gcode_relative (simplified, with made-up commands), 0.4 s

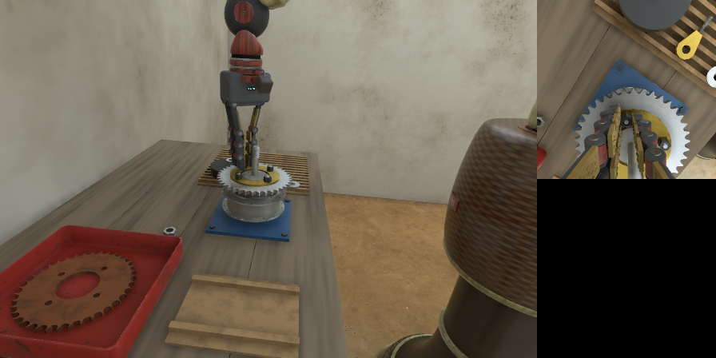R 679 152 127, -1 1 -100, -68 -73 0, 13. Camera 465 744 356, 23 -89 -40, -96 -28 6

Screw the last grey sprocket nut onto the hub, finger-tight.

G91 G1 X0.4 Y0.3 Z-0.2 A-0.4 B-0.1 C-49.8 S9.0
